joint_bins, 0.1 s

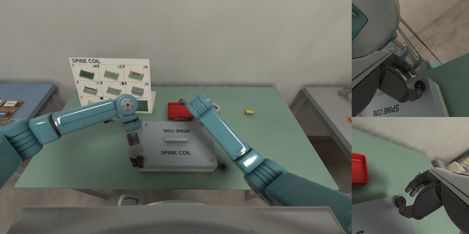R joints 29 5 -38 91 -18 -105 79, 481 -149 128, 0 0 -100, 65 -76 1, 35, tips 15 22 124, 24 72 125, 6 72 126. L joints 56 34 -78 95 96 -93 -104, 307 148 127, 0 1 -100, 95 31 0, 36, tips 15 -22 124, 24 -72 126, 7 -72 125. Torso joints 459. Base. Head 0 53. Camera 101 0 668, 60 0 -80, 0 -100 0

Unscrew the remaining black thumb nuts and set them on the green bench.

127 128 128 124 127 132 130 94 128 128 128 128 128 128 128 128 128 126 127 127 125 126 129 125 96 128 128 128 128 128 128 128 128 128 128 128 128 128 128 128
